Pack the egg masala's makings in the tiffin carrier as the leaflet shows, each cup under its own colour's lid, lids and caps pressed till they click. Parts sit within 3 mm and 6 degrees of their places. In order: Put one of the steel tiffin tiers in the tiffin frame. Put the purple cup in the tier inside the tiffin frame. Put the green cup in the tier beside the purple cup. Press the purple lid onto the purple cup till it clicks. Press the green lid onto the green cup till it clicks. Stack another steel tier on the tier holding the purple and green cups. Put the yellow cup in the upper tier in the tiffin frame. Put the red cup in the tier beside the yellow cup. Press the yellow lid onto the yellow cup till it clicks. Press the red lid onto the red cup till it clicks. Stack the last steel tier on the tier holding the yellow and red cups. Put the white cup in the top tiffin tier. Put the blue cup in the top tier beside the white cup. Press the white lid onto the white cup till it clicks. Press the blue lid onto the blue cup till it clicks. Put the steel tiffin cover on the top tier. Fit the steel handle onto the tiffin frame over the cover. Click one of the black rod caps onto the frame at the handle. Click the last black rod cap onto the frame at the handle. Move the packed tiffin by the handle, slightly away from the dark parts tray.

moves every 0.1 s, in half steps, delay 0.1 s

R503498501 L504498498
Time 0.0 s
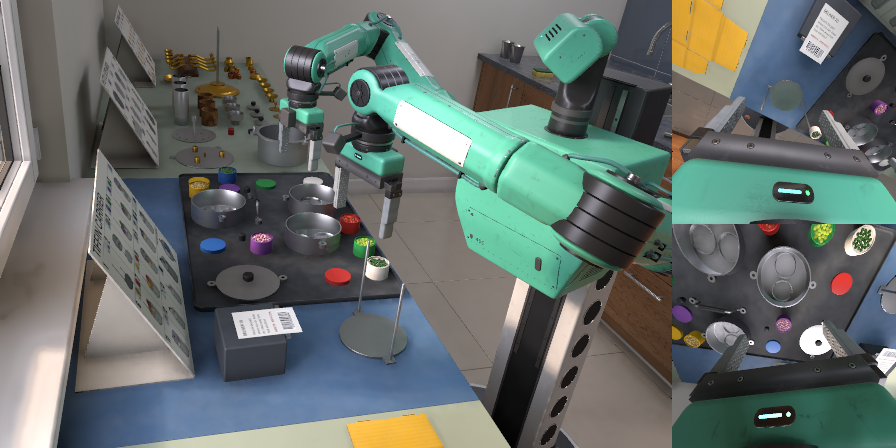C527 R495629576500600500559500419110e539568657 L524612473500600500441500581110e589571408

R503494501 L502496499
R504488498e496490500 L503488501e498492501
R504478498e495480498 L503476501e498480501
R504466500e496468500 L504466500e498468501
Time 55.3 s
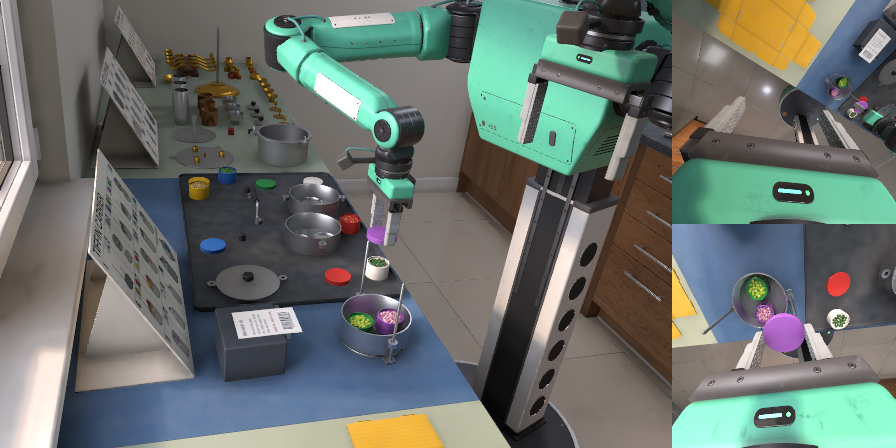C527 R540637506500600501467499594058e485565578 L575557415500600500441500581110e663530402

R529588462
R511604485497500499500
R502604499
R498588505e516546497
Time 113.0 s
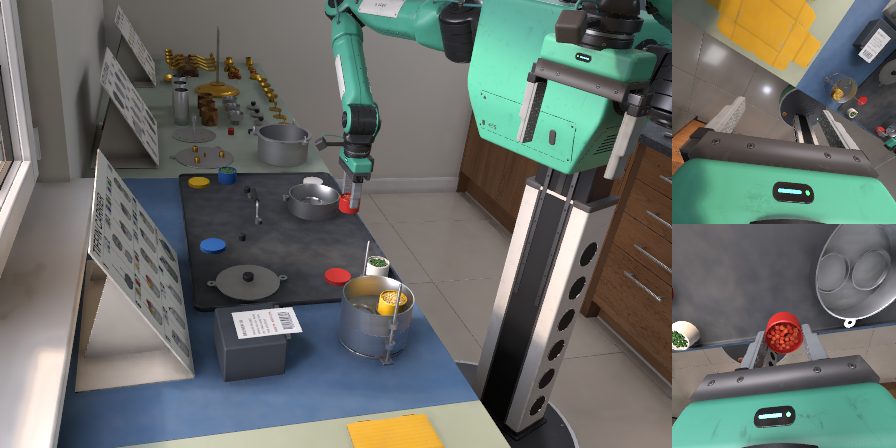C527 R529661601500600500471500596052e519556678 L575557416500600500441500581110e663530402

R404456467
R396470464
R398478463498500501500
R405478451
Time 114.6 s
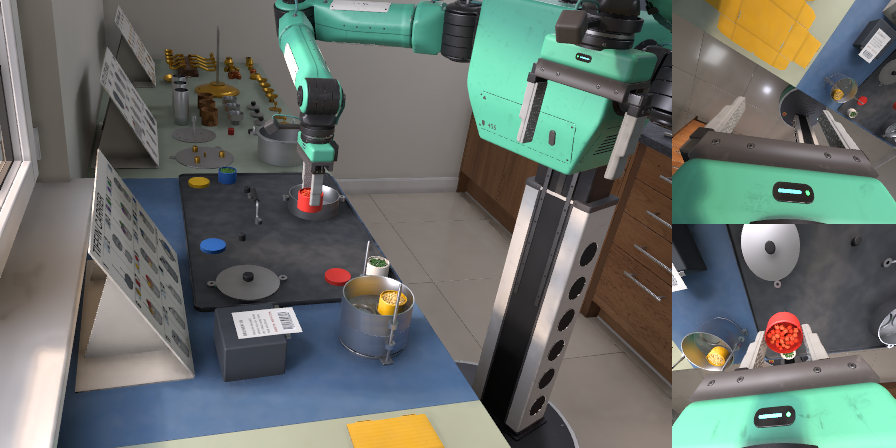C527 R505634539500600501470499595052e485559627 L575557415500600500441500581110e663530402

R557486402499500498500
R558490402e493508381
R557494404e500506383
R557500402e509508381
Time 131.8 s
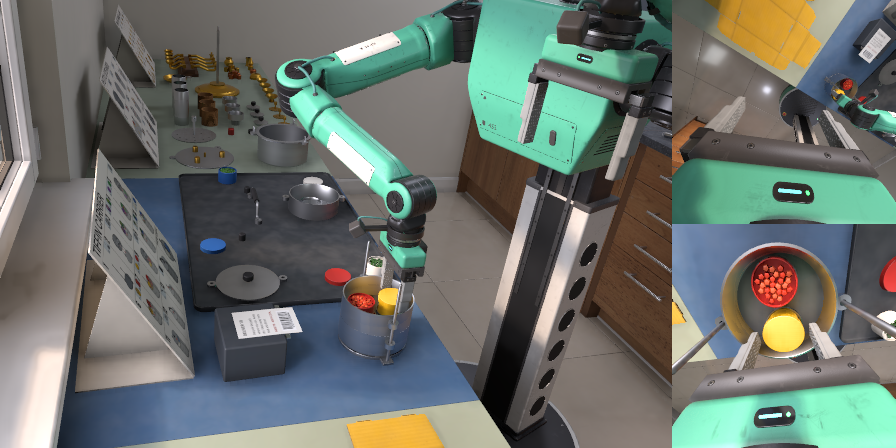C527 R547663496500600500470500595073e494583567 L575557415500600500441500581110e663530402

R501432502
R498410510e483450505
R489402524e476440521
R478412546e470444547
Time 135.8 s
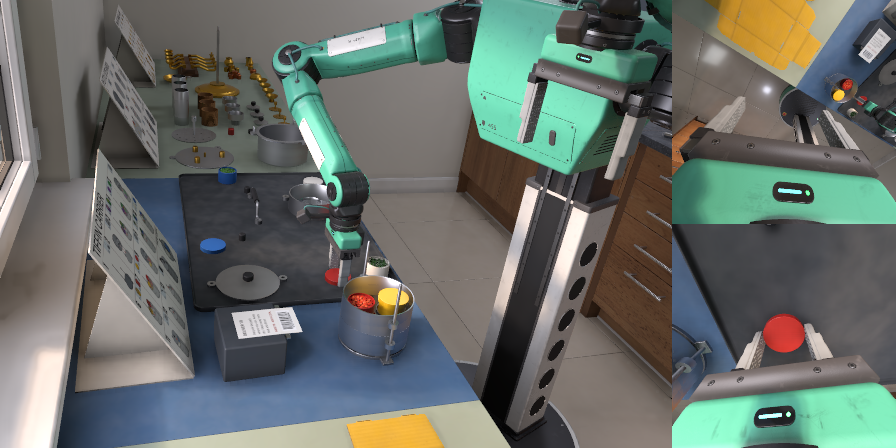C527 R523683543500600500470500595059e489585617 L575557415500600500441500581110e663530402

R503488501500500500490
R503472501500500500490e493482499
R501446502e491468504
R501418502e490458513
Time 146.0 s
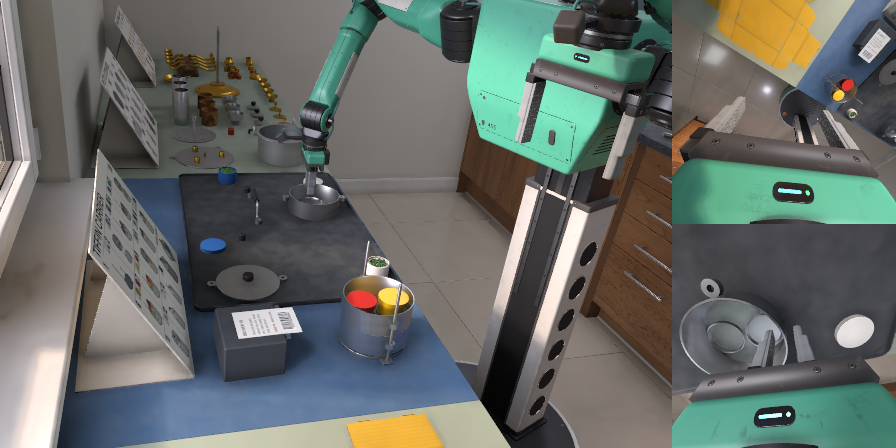C527 R504677643500600500482500598029e536549690 L574557416500600500441500581110e662530402

R504498500
R503498501500500500472
hold
R502498499
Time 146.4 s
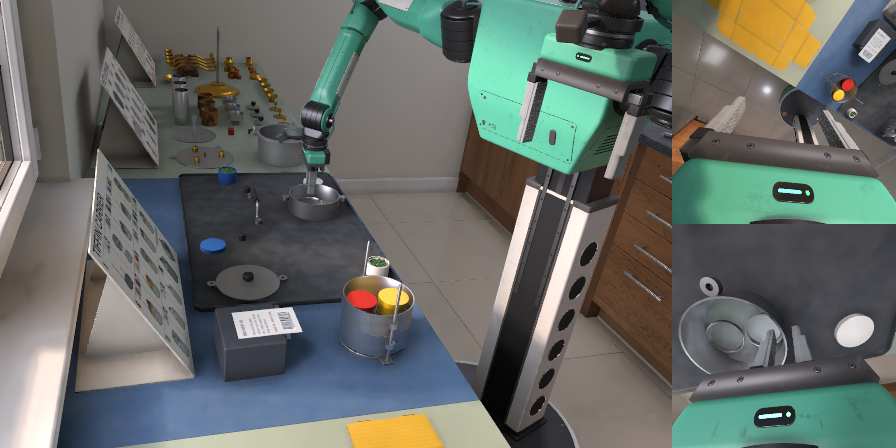C527 R505677643500600500482500598014e536549690 L575557416500600500441500581110e663530402

hold
R502496499
R501482502
R500464500
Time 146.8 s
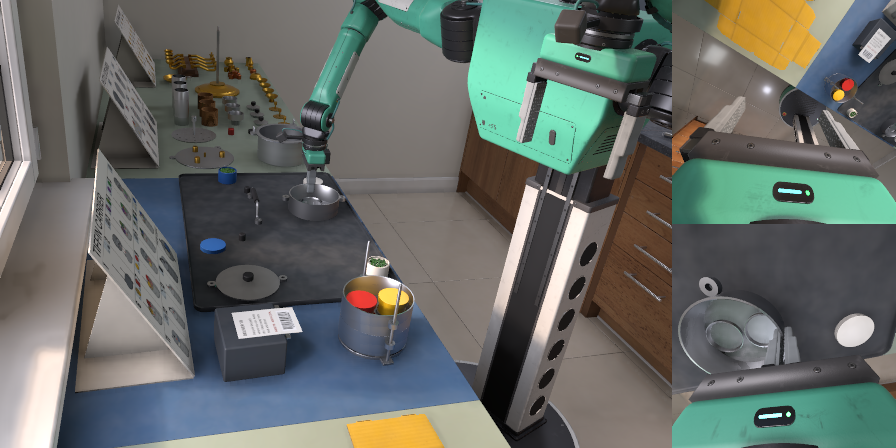C527 R505677643500600500482500598004e536548690 L575557416500600500441500581110e663530402

R503438497
R504416490500496500500
R508408466500486500500
R510416441499474498500
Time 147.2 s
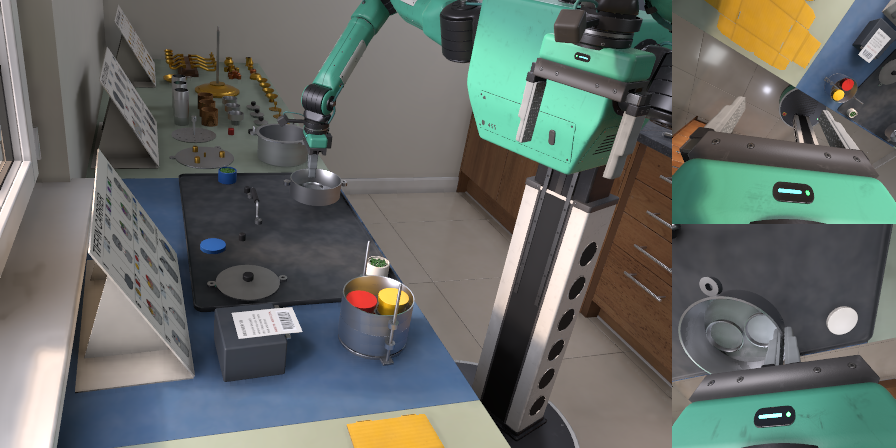C527 R505663641500600501479499598004e545545694 L575557416500600500441500581110e663530402

R512430419499468498500
R512444406499466498500
R512456399498466501500
R513462397498466501500
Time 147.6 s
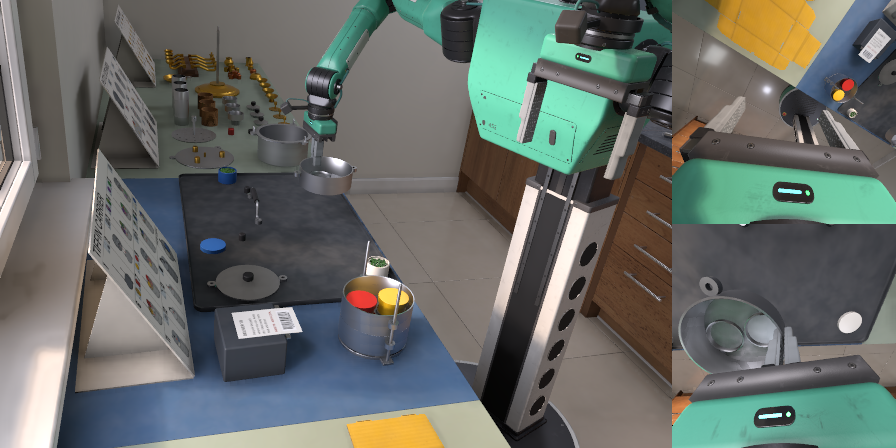C527 R507649624500600501457499590004e545544693 L575557416500600500441500581110e662530402

R514468394497466499500
R515470392499466498500
R515472392500468500500
R517474391498468501500
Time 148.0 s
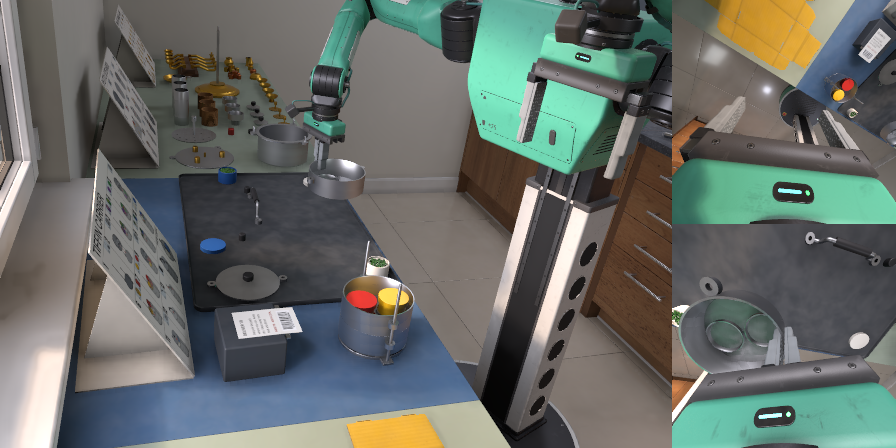C527 R509642602500600501436499577004e529549686 L575557416500600500441500581110e663530402

R515474392497468499500
R515472392497466499500
R516472393499466498500e411524403
R518474393499466498500e414516393
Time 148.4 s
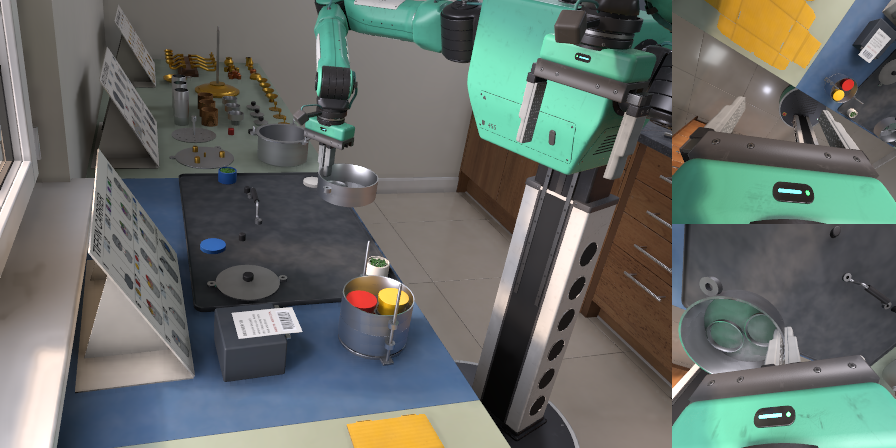C527 R512637579500600500419499558004e511557671 L575557416500600500441500581110e663530402

R516474393497466499500
R516476393497468499500
R517476391499468498500
R518478393499466498500
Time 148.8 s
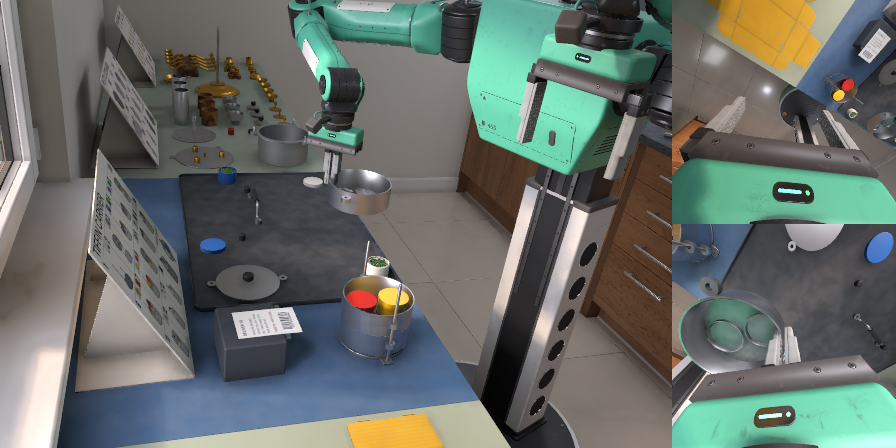C527 R515632556500600500407500537004e494560648 L575557415500600500441500581110e663530402

R518482393498466501500e458502379
R516484393498466501500e467500380
R517486391497466499500e475502380
R518488393499468498500e483502383
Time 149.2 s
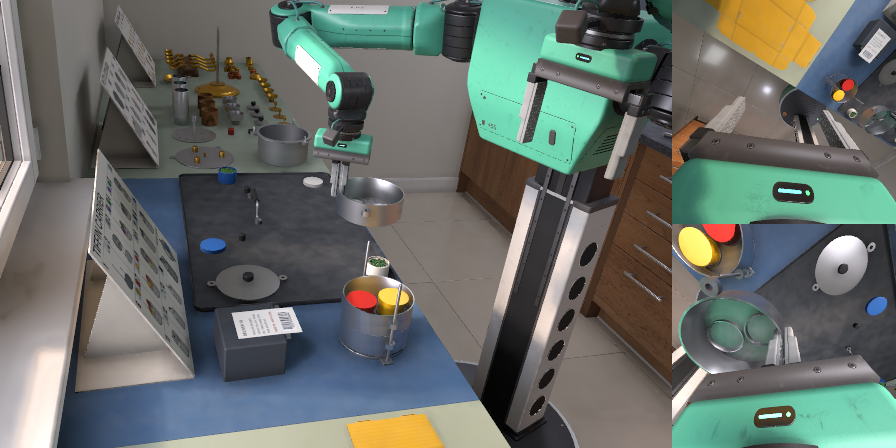C527 R517629534500600501401499512004e484561621 L575557415500600500441500581110e663530402

R517492391497466499500e491500382
R516496393497466499500
R516500393497466499500
R517502395499468498500
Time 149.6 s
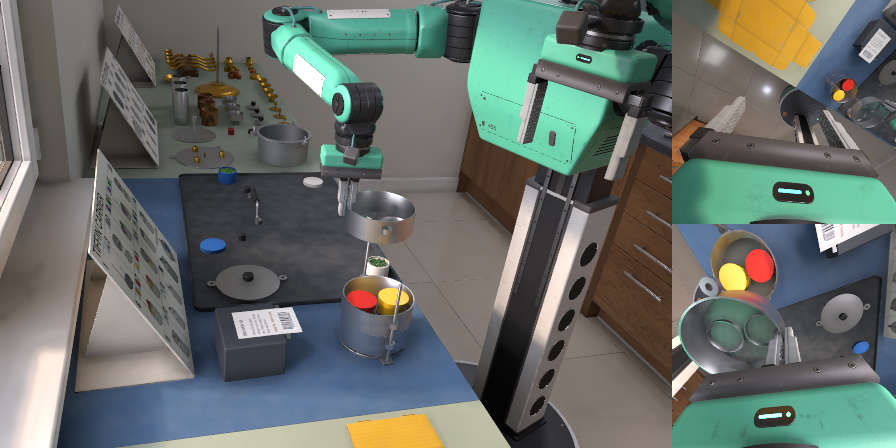C527 R520628510500600500401500487004e482562597 L575557415500600500441500581110e663530402

R514504405499474498500
R511508417498482501500
R508512442
R506512469
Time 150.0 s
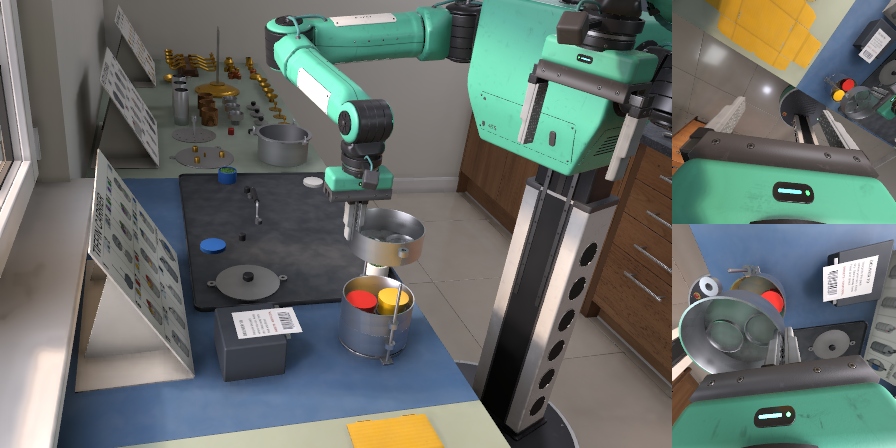C527 R523630490500600501405500470004e486563576 L575557415500600500441500581110e663530402

R502508490
R500502500499500498500
hold
hold
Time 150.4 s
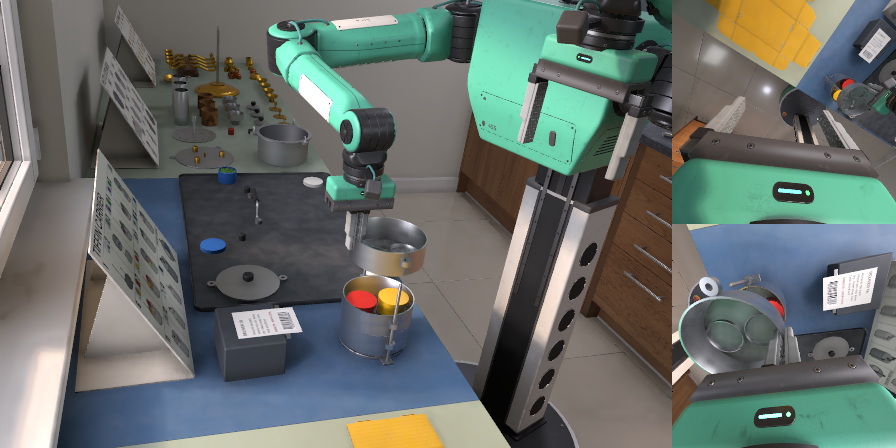C527 R523632487500600500405500470004e487565571 L575557415500600500441500581110e663530402

hold
hold
R500496506
hold
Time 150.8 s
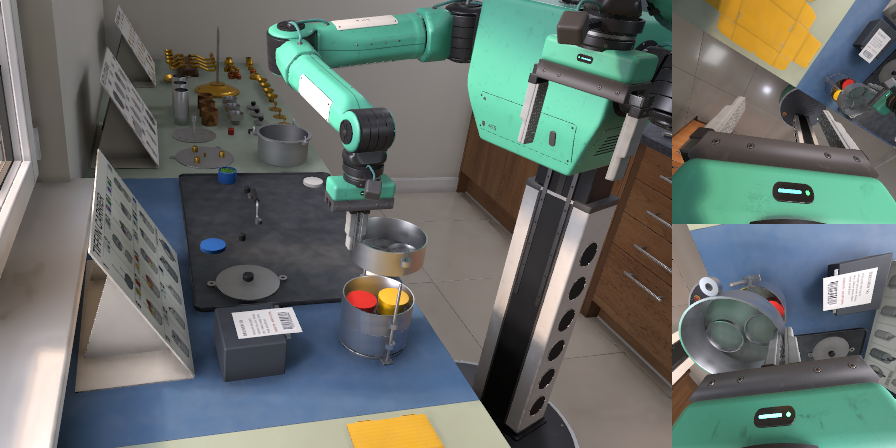C527 R523632487500600500405500470004e487565572 L575557415500600500441500581110e663530402

hold
R500498504
hold
hold
R500516504
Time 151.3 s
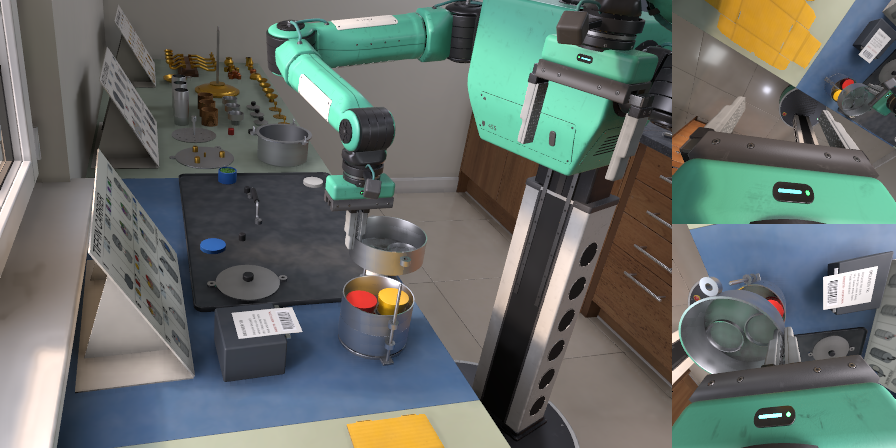C527 R523632488500600500405500470004e487565572 L575557415500600500441500581110e663530402

R499536507
R499548507
R500546504
R501542502
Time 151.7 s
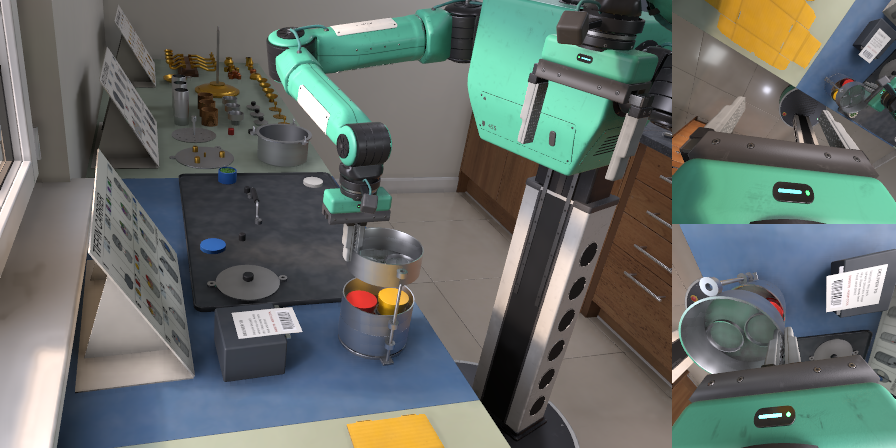C527 R523640488500600500405500470004e487568572 L575557415500600500441500581110e663530402

R502538504
R502542504
R500546504
R500538504
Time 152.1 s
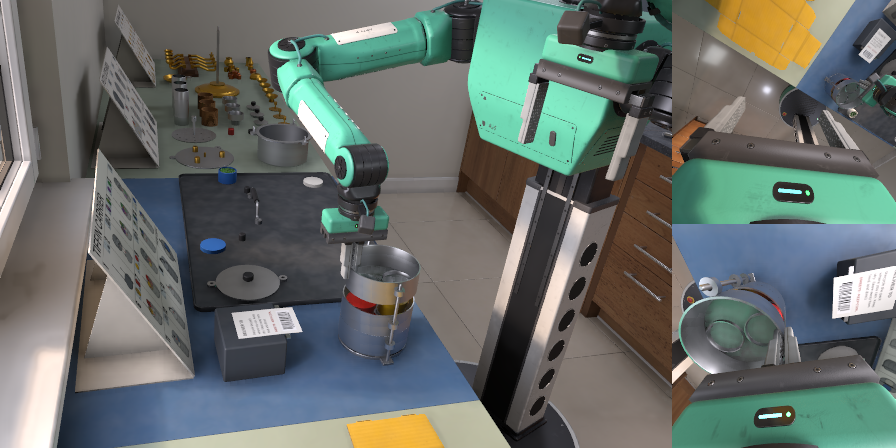C527 R523649488500600500405500470004e489573572 L575557415500600500441500581110e663530402

R500524504
R500510504
hold
hold
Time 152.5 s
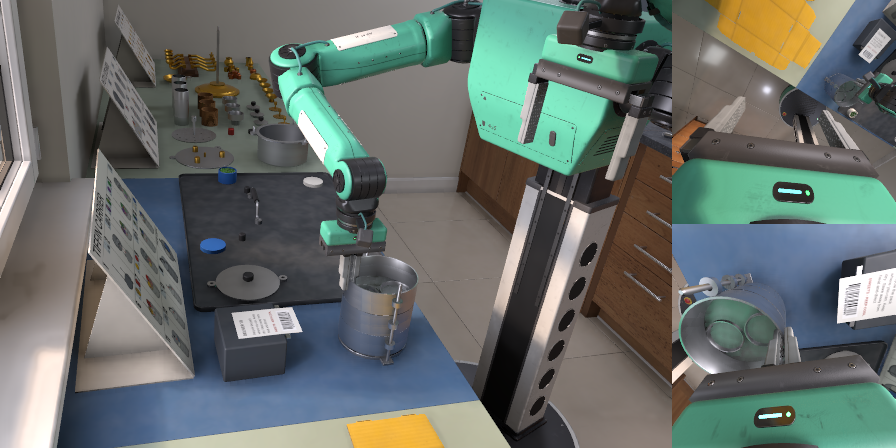C527 R523654488500600500405500470004e489576572 L575557415500600500441500581110e663530402

R500500504500500500540
R500500504500500500540
R500500504500500500540
R501498502500500500540
hold
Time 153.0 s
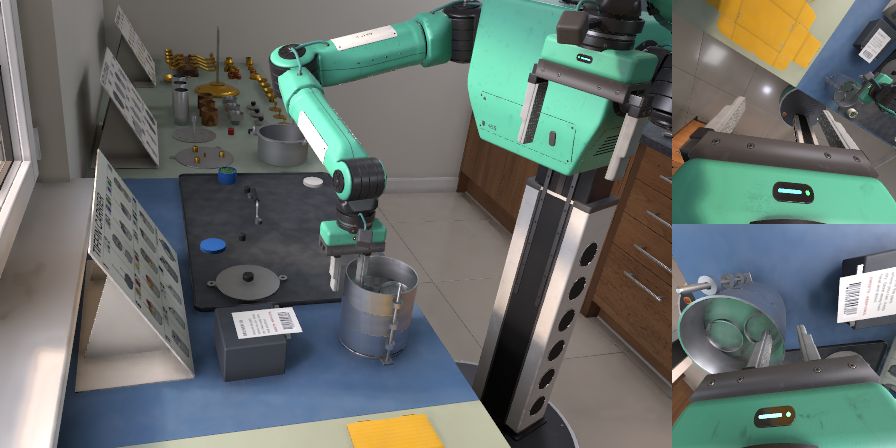C527 R523654488500600500405500470045e489576572 L575557415500600500441500581110e663530402

hold
R501490502
R501476502
R501456508
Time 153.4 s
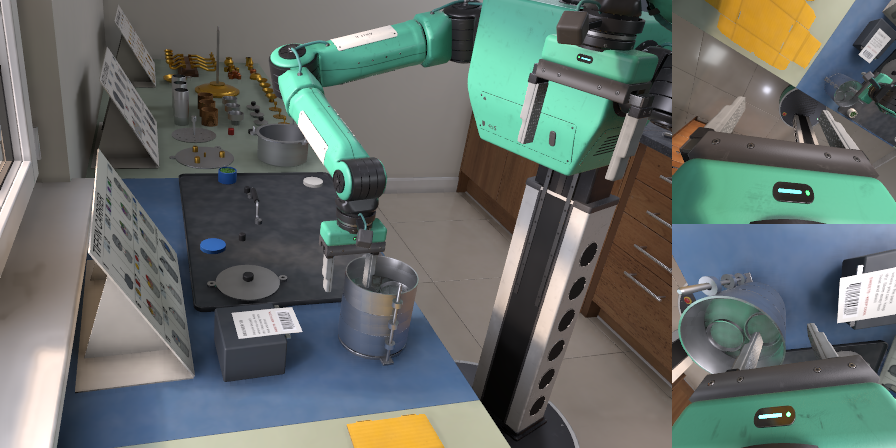C527 R523654488500600500405500470067e489576572 L575557415500600500441500581110e663530402

R505436517e489462509
R515430535500506500500
R524436562500514500500
R531458584500524500500
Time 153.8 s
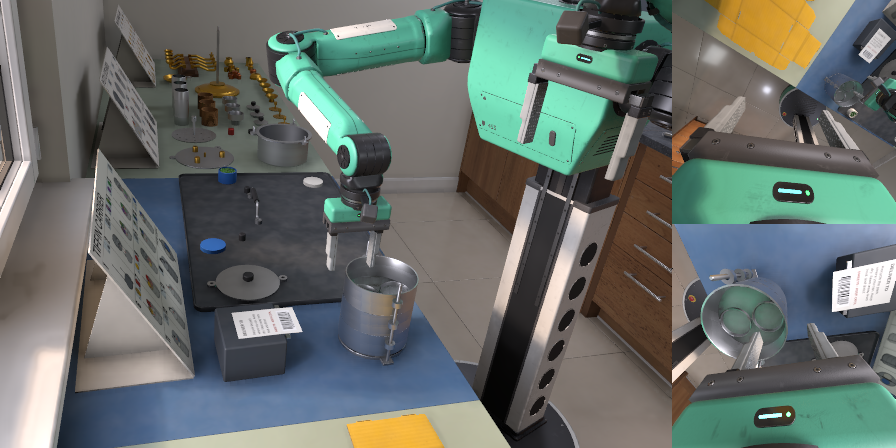C527 R524642492500600500404500471067e487569575 L575557415500600500441500581110e663530402

R535482598500532500500
R536500600502534499500
R538510599502536499500
R538518599502536499500
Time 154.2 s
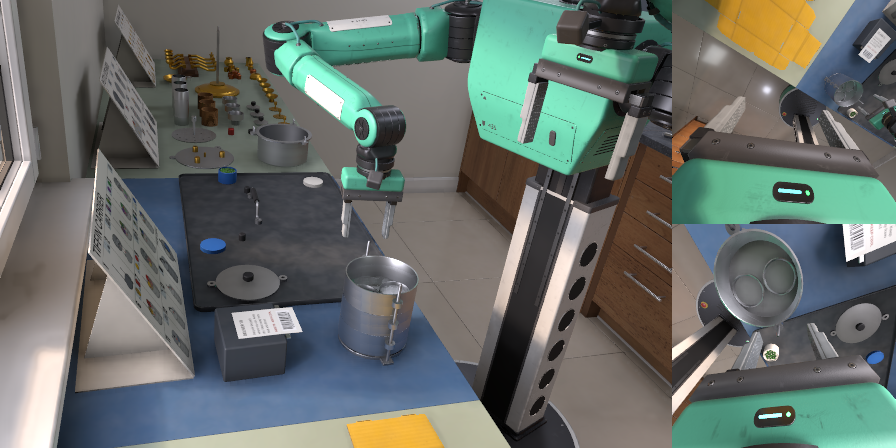C527 R531637511500600500400500492067e484568589 L575557415500600500441500581110e663530402

R537526597500536500500
R535538594501534502500e506528565
R534550590503534501500e510530559
R530560581502536499500
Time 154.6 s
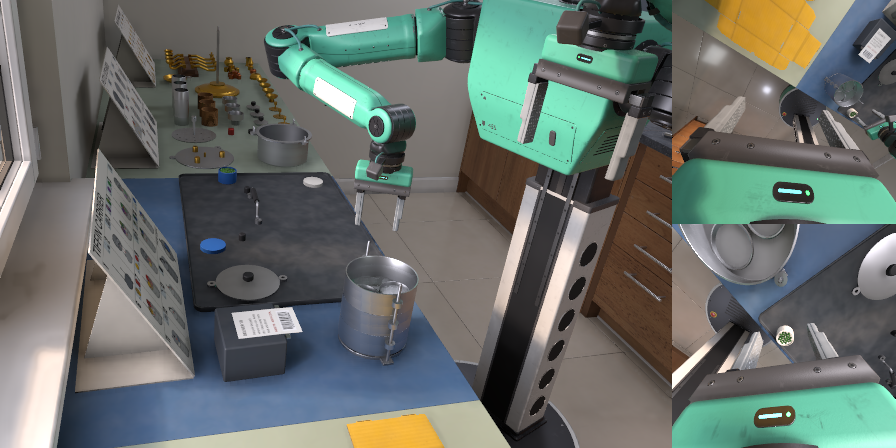C527 R539642531500600500402500519067e484573604 L575557415500600500441500581110e663530402

R527570575500536500500
R524576562500534500500
R517578545500532500500
R510568528500524500500
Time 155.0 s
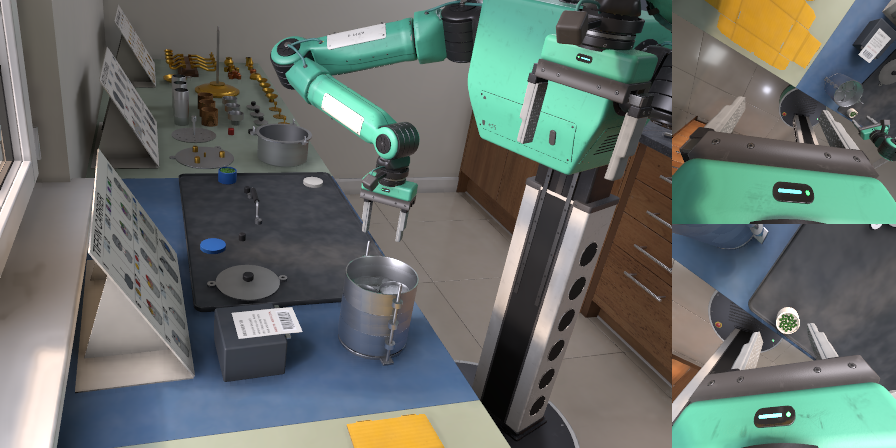C527 R545657546500600500410500543067e488583617 L575557415500600500441500581110e663530402

R504552514500512500500
R502530506500504500500e503510497
R503512501
hold
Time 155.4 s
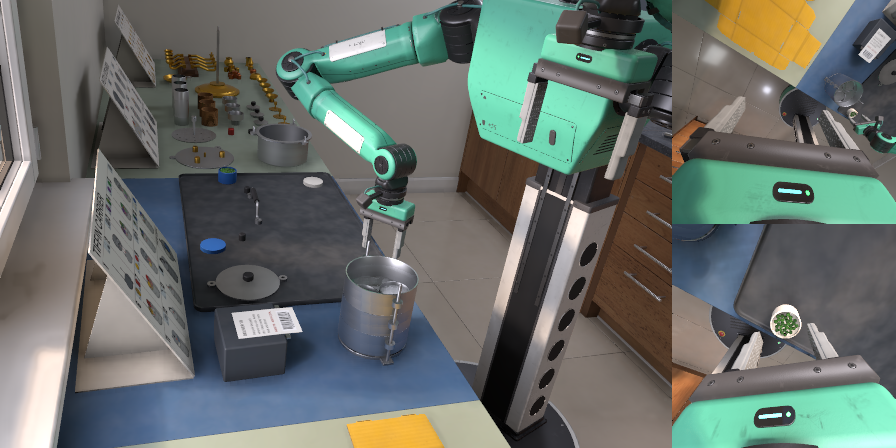C527 R546668550500600500416500554067e491589620 L575557415500600500441500581110e663530402

hold
hold
R498518505
R497536508
